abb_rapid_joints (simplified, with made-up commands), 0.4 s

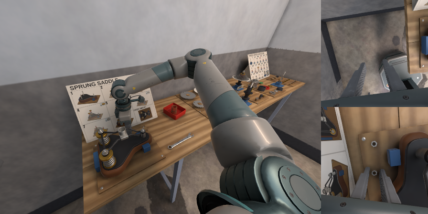R joints 110 38 -115 110 -79 73 1, 571 -193 14, 0 0 -100, -91 41 0, 26. L joints 110 44 -87 110 109 -101 61, 534 217 184, 0 0 -100, -14 -99 0, 44. Torso joints 574. Base. Head -38 35. Camera 125 -54 487, 64 -51 -57, -62 -79 0
T_ROB_R: MoveAbsJ [109.5,38.0,-114.8,109.7,-79.4,73.3,1.2], v10, fine, tool0;
T_ROB_R: g_MoveTo 25.8;
T_ROB_L: MoveAbsJ [109.7,43.8,-86.8,110.3,109.4,-100.5,60.8], v10, fine, tool0;
T_ROB_L: g_MoveTo 44.3;
Set_torso [574.1];
Set_base [0.0,0.0,0.0];
Set_head [-38.3,34.5];

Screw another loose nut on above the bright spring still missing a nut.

T_ROB_R: MoveAbsJ [109.5,37.8,-114.8,109.6,-79.3,73.3,1.6], v10, fine, tool0;
T_ROB_R: g_MoveTo 0.0;
Set_base [-0.1,-0.1,0.0];
Set_head [-38.2,34.5];
